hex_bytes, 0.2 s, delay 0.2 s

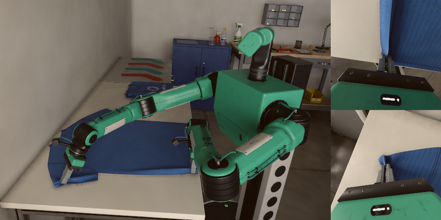R -366 713 880, -40 88 -25, -51 1 86, 4. L 159 717 988, 0 100 0, 3 0 100, 6. Base. Camera 731, 2 40 91, 100 -5 0

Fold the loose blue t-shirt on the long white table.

84F82872A809802863F0F7FB81B7B582A7E97FFEF9800800800
